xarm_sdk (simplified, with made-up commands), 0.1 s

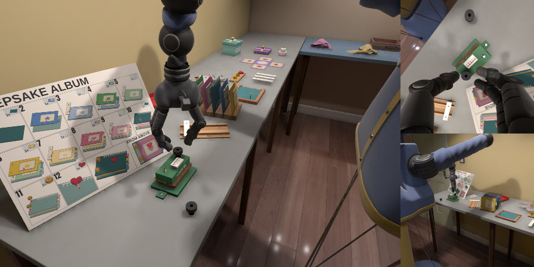R 599 58 124, 2 1 -100, 76 65 2, 33, tips 0 -29 176, 15 27 178, -15 27 178. Base. Camera 303 552 509, 36 -77 -54, -90 -43 1
arm.set_servo_cartesian([599.1, 57.9, 123.7, 178.6, 0.2, 130.9])
arm.set_gripper_position(187)
arm.move_thumb(0.0, -28.7, 176.4)
arm.move_index(15.2, 27.4, 177.8)
arm.move_middle(-15.2, 27.1, 178.0)
base.move(0.0, 0.0, 0.0)

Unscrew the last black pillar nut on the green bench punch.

arm.set_servo_cartesian([607.2, 47.2, 123.6, 180.0, 0.2, 122.9])
arm.set_gripper_position(188)
arm.move_thumb(0.0, -28.3, 176.3)
arm.move_index(15.2, 27.5, 177.8)
arm.move_middle(-15.2, 26.9, 177.9)
